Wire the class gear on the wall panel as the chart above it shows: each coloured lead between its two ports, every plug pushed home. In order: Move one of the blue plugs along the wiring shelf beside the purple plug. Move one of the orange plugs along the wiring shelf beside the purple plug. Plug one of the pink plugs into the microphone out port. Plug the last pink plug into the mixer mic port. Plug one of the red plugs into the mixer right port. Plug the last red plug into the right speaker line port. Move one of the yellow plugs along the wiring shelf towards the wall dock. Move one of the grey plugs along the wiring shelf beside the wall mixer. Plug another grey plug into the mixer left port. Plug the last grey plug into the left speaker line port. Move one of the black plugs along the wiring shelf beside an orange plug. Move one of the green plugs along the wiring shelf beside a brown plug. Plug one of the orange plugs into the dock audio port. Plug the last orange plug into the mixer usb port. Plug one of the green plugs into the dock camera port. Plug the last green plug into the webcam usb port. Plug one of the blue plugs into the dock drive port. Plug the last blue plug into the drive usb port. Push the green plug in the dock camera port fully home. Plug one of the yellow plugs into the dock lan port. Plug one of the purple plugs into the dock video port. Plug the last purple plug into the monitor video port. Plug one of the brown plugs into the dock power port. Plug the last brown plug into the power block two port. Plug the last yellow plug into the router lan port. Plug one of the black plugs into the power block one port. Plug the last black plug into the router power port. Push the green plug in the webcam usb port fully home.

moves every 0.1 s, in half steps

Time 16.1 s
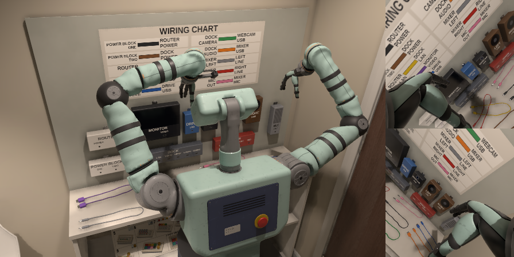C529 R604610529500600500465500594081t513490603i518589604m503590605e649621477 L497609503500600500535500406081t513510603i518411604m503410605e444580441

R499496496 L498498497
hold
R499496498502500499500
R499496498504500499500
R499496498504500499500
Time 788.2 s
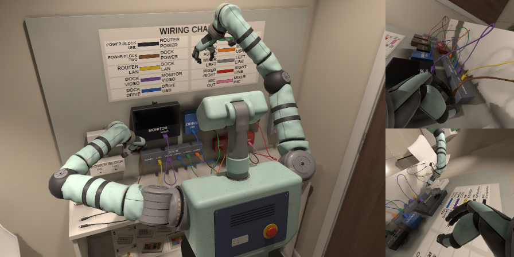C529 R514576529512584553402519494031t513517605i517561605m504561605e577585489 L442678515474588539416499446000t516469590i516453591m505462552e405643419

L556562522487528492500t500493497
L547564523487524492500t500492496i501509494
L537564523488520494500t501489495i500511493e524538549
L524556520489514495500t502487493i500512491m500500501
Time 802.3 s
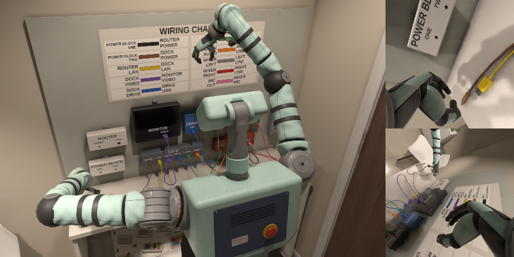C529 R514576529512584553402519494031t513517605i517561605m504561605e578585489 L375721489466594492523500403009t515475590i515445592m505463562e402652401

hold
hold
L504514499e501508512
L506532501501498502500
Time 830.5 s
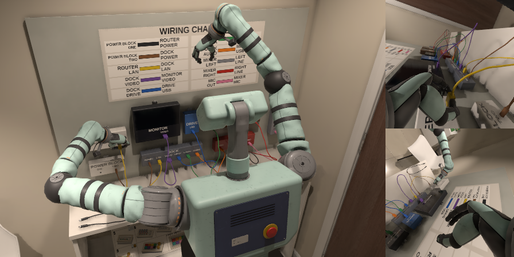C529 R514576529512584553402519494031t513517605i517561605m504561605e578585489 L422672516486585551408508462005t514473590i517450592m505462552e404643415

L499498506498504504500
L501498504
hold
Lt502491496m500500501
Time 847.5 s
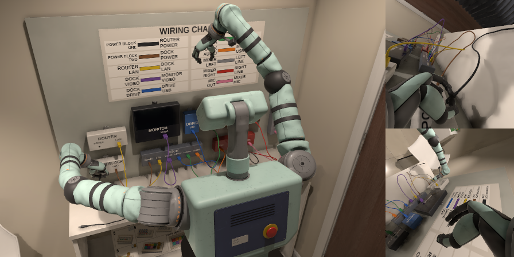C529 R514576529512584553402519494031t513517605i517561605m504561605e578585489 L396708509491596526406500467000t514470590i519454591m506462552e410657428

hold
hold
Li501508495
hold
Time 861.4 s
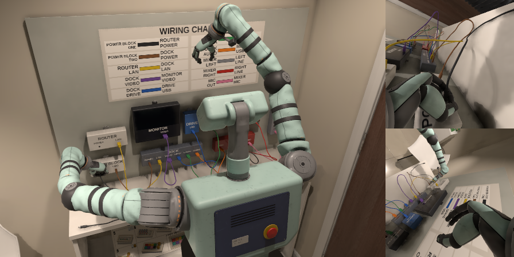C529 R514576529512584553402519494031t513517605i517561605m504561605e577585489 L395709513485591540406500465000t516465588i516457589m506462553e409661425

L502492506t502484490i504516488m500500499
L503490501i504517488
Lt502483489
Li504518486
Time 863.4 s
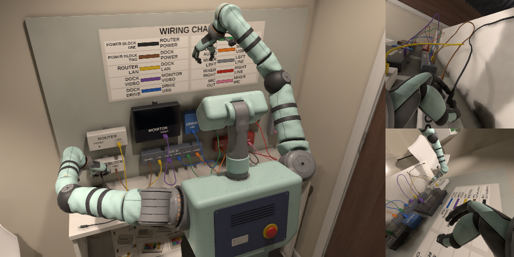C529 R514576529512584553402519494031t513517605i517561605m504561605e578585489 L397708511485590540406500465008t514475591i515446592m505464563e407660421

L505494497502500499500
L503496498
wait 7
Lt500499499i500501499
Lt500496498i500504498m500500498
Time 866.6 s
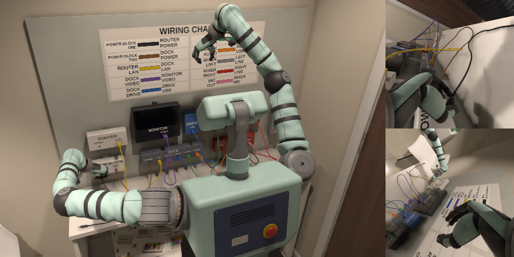C529 R514576529512584553402519494031t513517605i517561605m504561605e578585489 L398709507486591538406500465000t515469591i516454592m505464562e406659417

Lt500497500i500501500
Lt501494497i501507496m500500499
Lt502486492i503514491m500500498
Lt503481487i504519485m500500497
Lt503483488i504518487
Lt502487492i503514491m500500497
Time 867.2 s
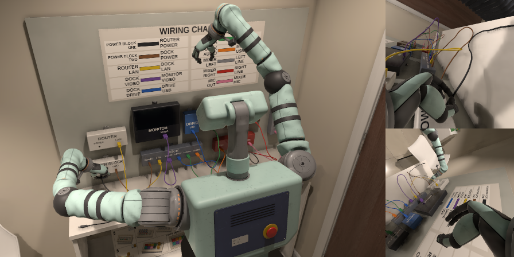C529 R514576529512584553402519494031t513517605i517561605m504561605e578585489 L398708507486591538406500465000t515468591i516454593m505464559e406659417

L503498498t501491494i502510493
Lm500500497
hold
L502496499m500500497
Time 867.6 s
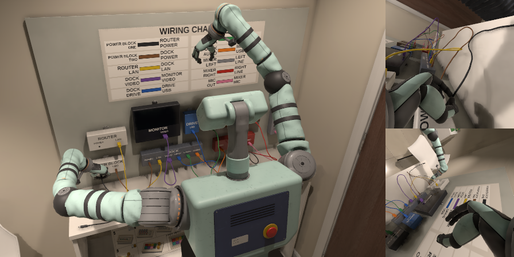C529 R514576529512584553402519494031t513517605i517561605m504561605e578585489 L398709507486591538406500465000t515469591i516455593m505464556e406659417

L500492500
L498492501
L496492505t501488494i502511493m500499498
L498494508t502486493i503513492
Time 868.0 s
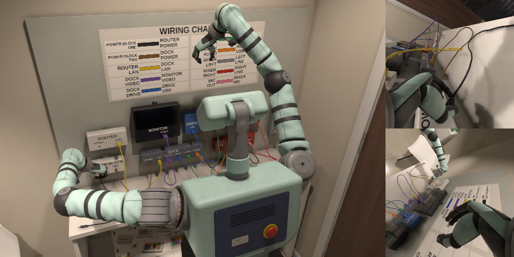C529 R514576529512584553402519494031t513517605i517561605m504561605e578585489 L398708507486591538406500465000t515469591i516455592m505463554e406659417

L498496511t502485491i503514491
L499496513t502483489i503516489
L499494513t502482489i504517487
L497494514t501482488i504518486
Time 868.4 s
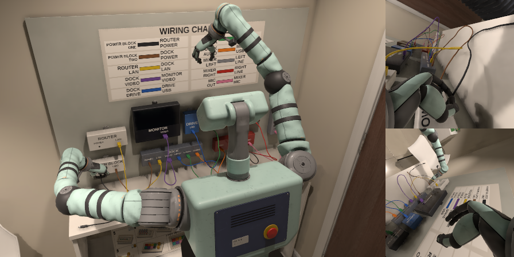C529 R514576529512584553402519494031t513517605i517561605m504561605e577585489 L397708508486592538406500465000t516468590i516455592m505463553e407660419

L496494515
L494494516
L496494515
L496494515
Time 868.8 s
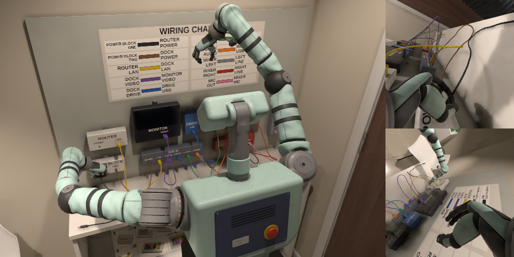C529 R514576528512584553402518494031t513517605i517561605m504561605e577585489 L397708509486592538406500466000t516467589i516455592m505463553e407660421

L501496502
hold
L501498502
L501494502500500500500
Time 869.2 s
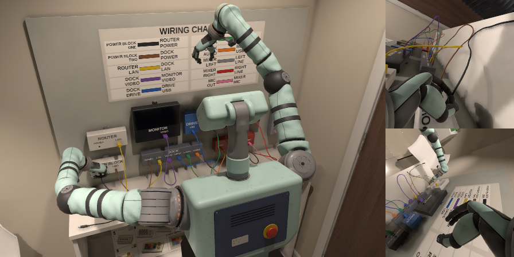C529 R514576529513584552402519494031t513517605i517561605m504561605e577585489 L397709509486591538406500465000t516467589i516455592m505463553e407660420

hold
hold
L501496502
L500498500t501486491i503515489m500500501
L500498500500500500500t500496497i501504496m500501505
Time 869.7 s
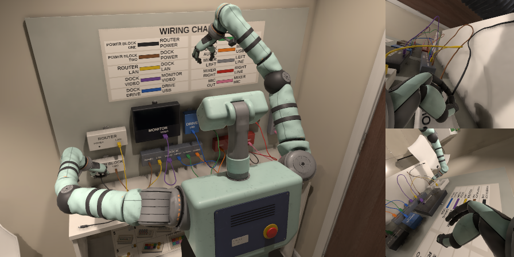C529 R514576529512584553402518494031t513517605i517561605m504561605e578585489 L397708509486592538406500466000t516467590i516455592m505463553e407660420

L502496499t499506500i499493499m500500505
L504488495t498509501i498491500m500502507
L505476489t498510502i498490500m500500505
L504464481500494500500t499506501i499494500m500500504
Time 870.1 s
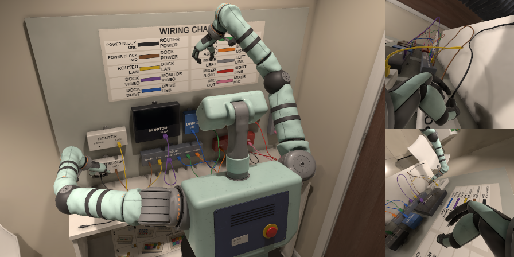C529 R514576529513584553402519494031t513517605i517561605m504561605e578585489 L397707508486592538406500466006t515474590i515447591m505464560e406659419

L502460472500486500500t500502500i500498500
L501468463499478498500i500501500
L496480459498472497500t500499500
L492484457499468498500
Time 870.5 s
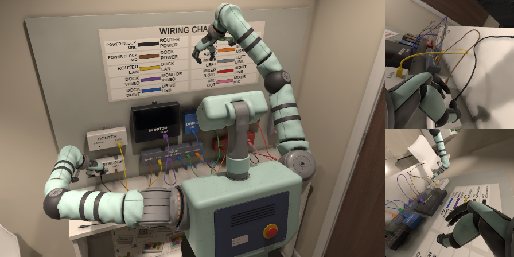C529 R514576529512584553402518494031t513517605i517561605m504561605e578585489 L396701502481592535411500453009t515476590i515445591m505464562e403653407

L491484458499466498500
L492482460498468497500
L493482461499470498500
L497488475499482498500
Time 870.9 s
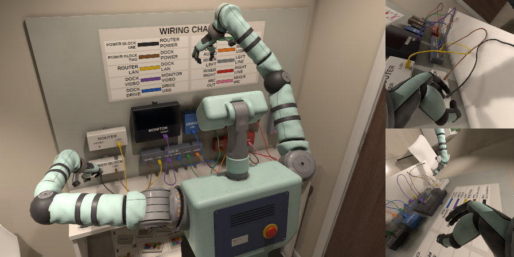C529 R514576529512584553402519494031t513517605i517561605m504561605e578585489 L393698492474593527428500431009t514475590i515445591m505464562e402645395

hold
L503498498500500500500
hold
L502496499
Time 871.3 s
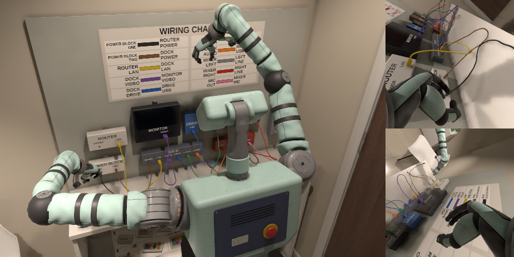C529 R514576529512584553402519494031t513517605i517561605m504561605e578585489 L393697491474593527430500429009t514475590i515445591m505464562e402644394

L502496496500498500500
L502504482498484501500
L501512466497472499500
L500514461499468498500
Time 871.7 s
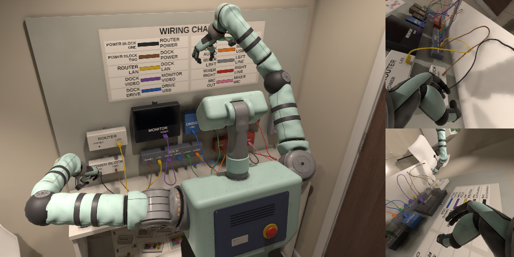C529 R514576529512584553402519494031t513517605i517561605m504561605e578585489 L393699488471593524436500423009t514475590i515445591m505464562e402640390

L499514460500466500500
L499516460500466500500
L500516461499466498500
L500516461499466498500
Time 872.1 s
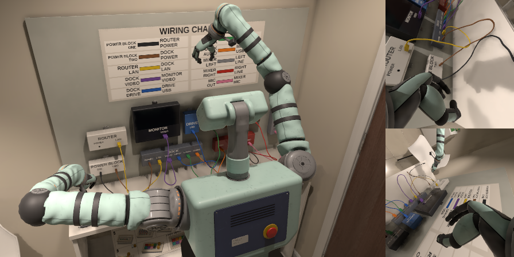C529 R514576529512584553402519494031t513517605i517561605m504561605e578585489 L392703478467593514461500408009t514475590i515445591m505464562e404633385

L502516460499464498500
L502516460499464498500
L499516460499466498500
L499522460500466500500
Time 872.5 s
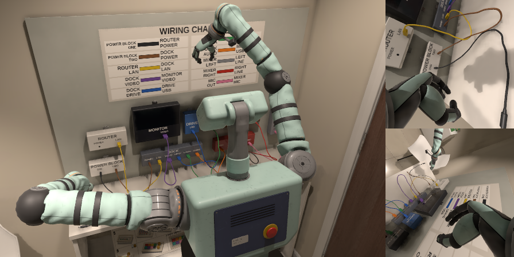C529 R514576529512584553402519494031t513517605i517561605m504561605e578585489 L391708469466594504486499401009t514475590i515445591m505464562e406629381

L501530458500466500500
L502536457500466500500
L502540457500466500500
L502536464502470499500
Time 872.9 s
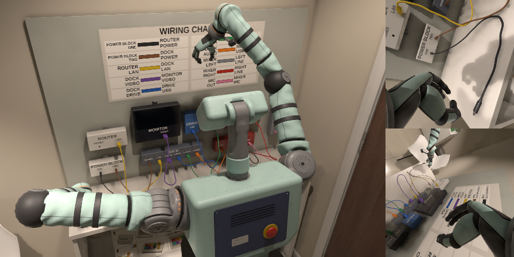C529 R514576529512584553402519494031t513517605i517561605m504561605e578585489 L391716460466594495512499401009t514475590i515445591m505464562e406630380

L502528472500478500500
L503514483500488500500
hold
hold
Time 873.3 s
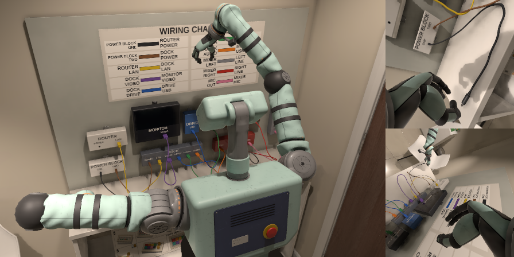C529 R514576529512584553402519494031t513517605i517561605m504561605e578585489 L391721456467594492523500403009t514475590i515445591m505464562e405632379

hold
L504516499
L504534499500498500500
L504534499
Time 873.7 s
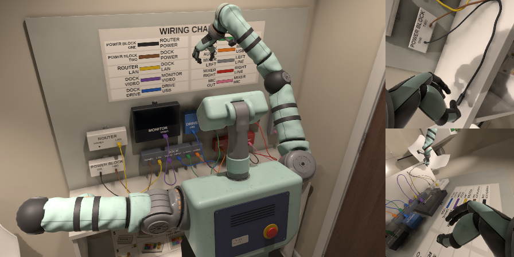C529 R514576529512584553402519494031t513517605i517561605m504561605e578585489 L392726456467594492523500403009t514475590i515445591m505464562e405636380

L504528499
L503520498500500500500e496518505
L503514498e497512509
L503510501
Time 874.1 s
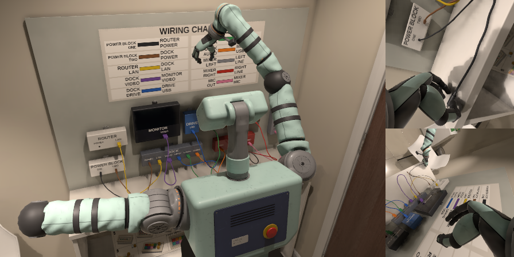C529 R514576529512584553402519494031t513517605i517561605m504561605e578585489 L392731456468594492523500403009t514475590i515445591m505464562e404640381

L502508499
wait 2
Lt500499500i500501500
Lt500497499i500504499m500500498
Lt501495498i501505498m500500497
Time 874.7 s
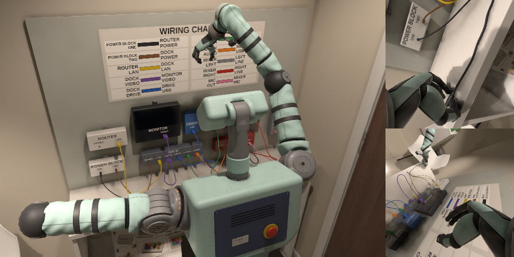C529 R514576529512584553402519494031t513517605i517561605m504561605e578585489 L392732456468594492523500403008t514475590i515446591m505464562e404641381

Li501504499
Lm500500497
Lt500499500m500500497
Li500501501
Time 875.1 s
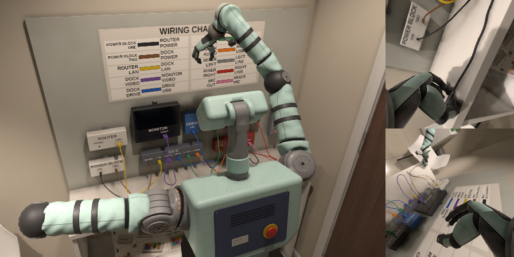C529 R514576529512584553402519494031t513517605i517561605m504561605e578585489 L392732456468594492523500403001t515471588i516450590m505464558e404641381

Lm500500497
L502498499t500499500i500502500
hold
Li500501500m500500501
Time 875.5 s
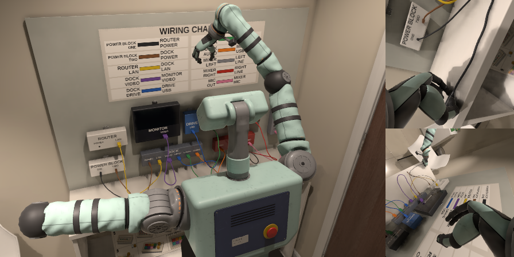C529 R514576529512584553402518494031t513517605i517561605m504561605e578585489 L392732456468594492523500403001t515471589i516451590m505464555e404641381

Lt500501500i500499500
Lt500502500i500498500
Li500497500
Lt500502500
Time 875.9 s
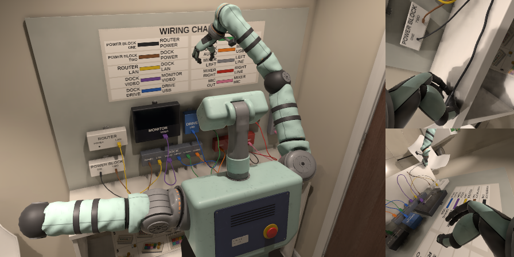C529 R514576529512584553402519494031t513517605i517561605m504561605e578585489 L392732456468594492523500403003t515472589i516450589m505464556e404641381

hold
Li500498501
hold
hold
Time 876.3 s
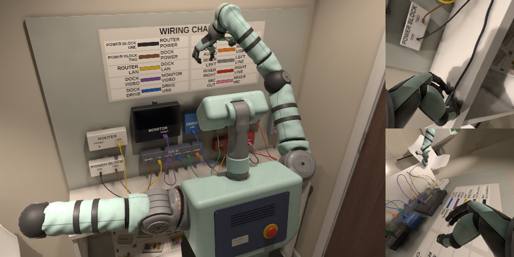C529 R514576529512584553402519494031t513517605i517561605m504561605e578585489 L392732456468594492523500403005t515473589i516448589m505464556e404642381

hold
Li499498501
L502494499
L502482499
L502466499m500500501
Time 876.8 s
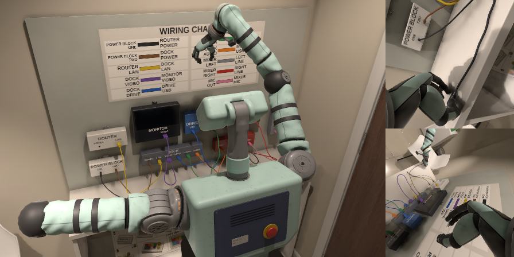C529 R514576529513584553402519494031t513517605i517561605m504561605e578585489 L392730456468594492523500403006t515473589i515446590m505464556e404640381

L502448499t500501501i500500501m500500504
L503440498t500502501m500500505
L503460498i500500501
L502484499t500501501m500500503
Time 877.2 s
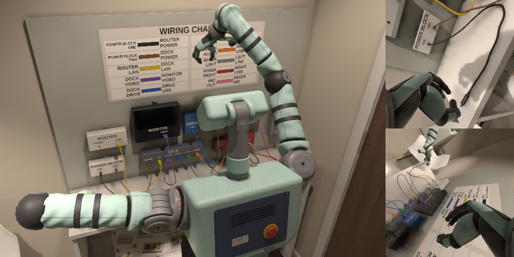C529 R514576529512584553402518494031t513517605i517561605m504561605e578585489 L392721456467594492523500403007t515475590i515446591m505464560e405632380

hold
L502498499
L503500498
L503516498
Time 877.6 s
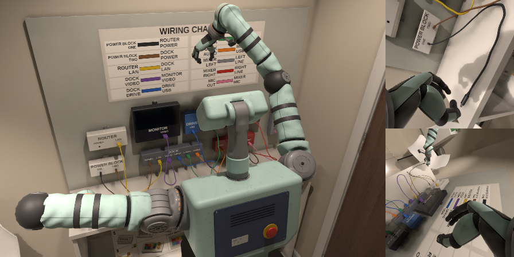C529 R514576529513584553402519494031t513517605i517561605m504561605e578585489 L392721456468594492523500403008t515475590i515446592m505464562e405632380

L504534499500498500500
L503536501501496502500
L502528499
L502520499
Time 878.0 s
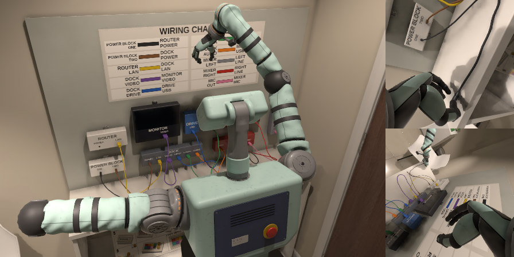C529 R514576529512584553402519494031t513517605i517561605m504561605e578585489 L392729456467594492525500403008t515475590i515446592m505464562e404639381

L503514498
L503510498
L502508499
hold
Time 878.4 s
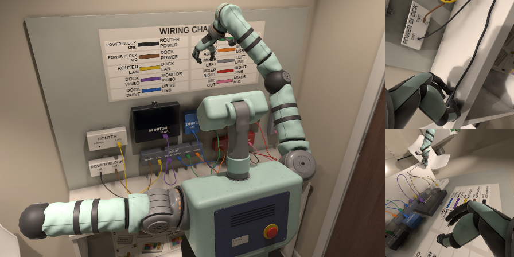C529 R514576529512584553402518494031t513517605i517561605m504561605e578585489 L392732456467594492525500403007t515475590i515446591m505464562e404642381

Li500499501
Lt500501501
hold
Lt500498501i500502501
Lt500496501i500504501
hold
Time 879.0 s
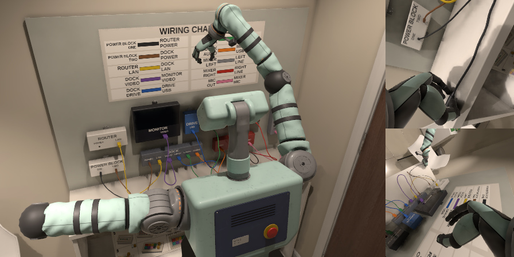C529 R514576529512584553402518494031t513517605i517561605m504561605e577585489 L392732457467594492525500403004t514473590i515448591m505464562e404642381

Lt500497500i500504500
Li500504501
Lt500498500i500504501
Lt501502500i500500501
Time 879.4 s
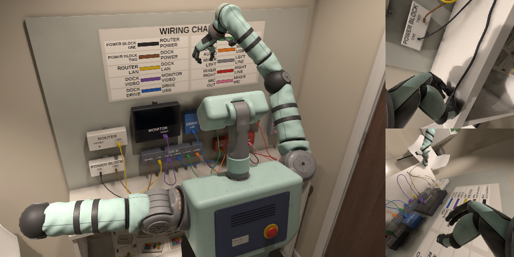C529 R514576529512584553402518494031t513517605i517561605m504561605e577585489 L392732457467594492525501403001t514471591i515452591m505464562e404642381

Lt501500499i500501499m500500499
Lt501497498i501503498m500500497
hold
Lt501496499m500500497
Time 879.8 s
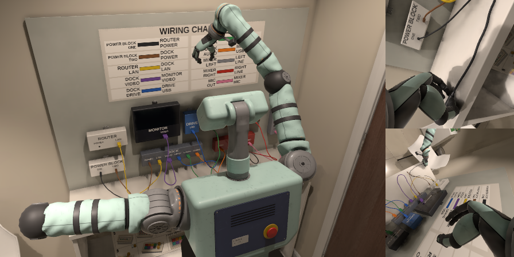C529 R514576529512584553402519494031t513517605i517561605m504561605e578585489 L392732457467594492525500403000t514471589i516452590m505464560e404642381

Li500503500m500500497
hold
Lm500500497
hold
Lt501495498i501505498m500500498
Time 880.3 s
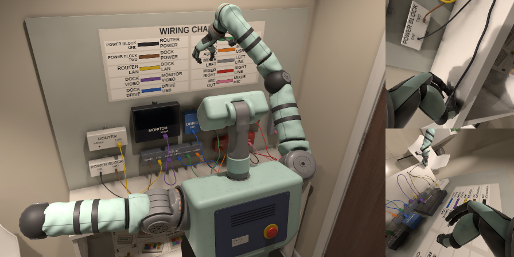C529 R514576529512584553402518494031t513517605i517561605m504561605e578585489 L392732457467594492525500403000t515471590i516452590m505464556e404642381

L502496499t501489495i502510495m500499499
L502490499500500500500t502483491i503515491m500499499
L502482499t502484491m500499499
L503478501t502488494i502511494m500499498
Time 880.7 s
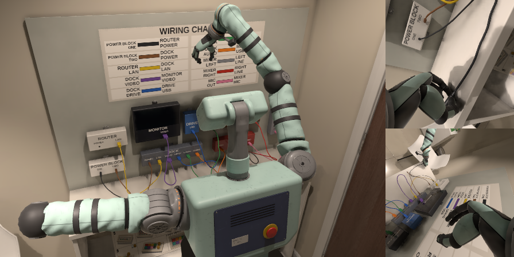C529 R514576529513584553402519494031t513517605i517561605m504561605e578585489 L392731457467594492525500403000t514469590i516453591m505463555e404641381

L501474504t501493497i501508496
L500470507
L498470508
L497472509
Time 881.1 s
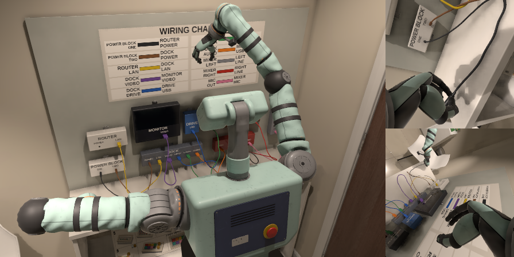C529 R514576529512584553402518494031t513517605i517561605m504561605e578585489 L391726458467594492525500403000t514469590i515453591m505462553e404637381

L498480508
hold
hold
hold
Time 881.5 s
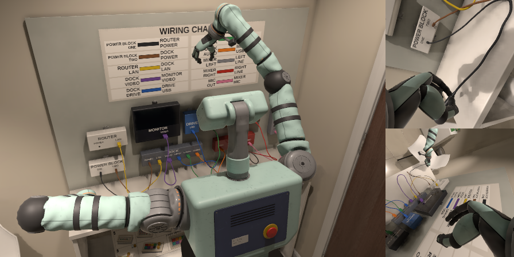C529 R514576529512584553402519494031t513517605i517561605m504561605e578585489 L391723459467594492525500403000t514469590i515453591m505462553e404636381

L501480509502512499500
L498462518502524499500
L495452525499528498500
L497450527499532498500
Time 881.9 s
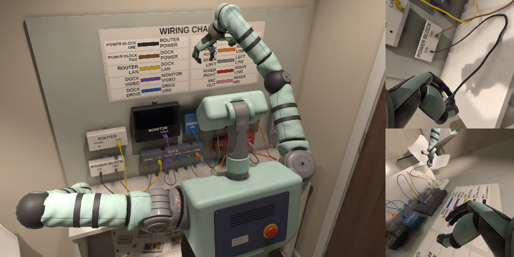C529 R514576529512584553402519494031t513517605i517561605m504561605e578585489 L390715464468595497508500400000t514469590i515453591m505462553e405632381

L495448528501534497500
L496448529501534497500i502509495
L499448530500534500500
L500450529500534500500t502490495i502511493
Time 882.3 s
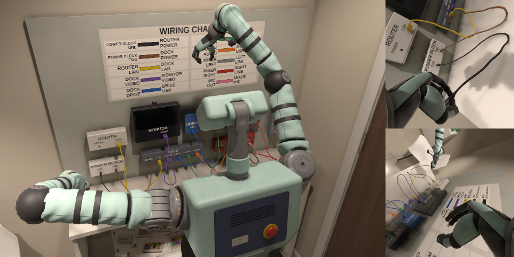C529 R514576529512584553402519494031t513517605i517561605m504561605e578585489 L389705471469595506482500402000t514469590i517453591m505462553e406628382

L503452529501534497500t502488494i502512492
L509452530501534497500t503487492i502514490
L513452530500534500500t503485491i503515489
L513454530500536500500t503483490i504516488
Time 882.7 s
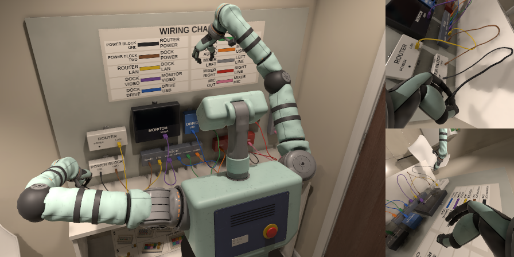C529 R514576529512584553402519494031t513517605i517561605m504561605e578585489 L390695478472595513457500410000t515469590i516453591m505462553e405629384

L513454530499536498500
L513454530499534498500
L513454530500532500500
L515456529500534500500
